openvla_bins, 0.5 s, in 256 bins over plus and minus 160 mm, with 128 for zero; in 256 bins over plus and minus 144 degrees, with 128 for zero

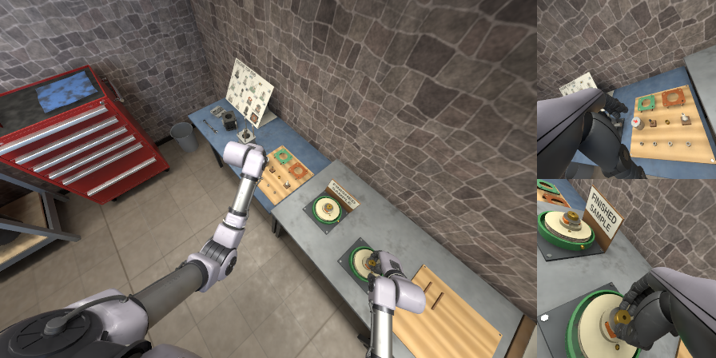R 433 348 742, -1 49 87, 44 -78 44, 19, tips 14 30 124, 22 64 125, 5 64 124, -12 43 56, -28 40 51. L -47 -64 780, 0 48 88, -36 82 -45, 96, tips 15 12 123, 26 -105 124, 5 -106 125, -16 -106 122, -40 -102 103. Base. Camera 897, 0 -48 -88

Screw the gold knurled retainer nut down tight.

129 128 129 128 155 177 9 128 129 128 128 127 128 128 127 127 128 128 128 128 128 128 128 128 128 128 128 128 255 128 128 128 128 128 128 128 128 128 128 128 128 128 128 128 128 128 128
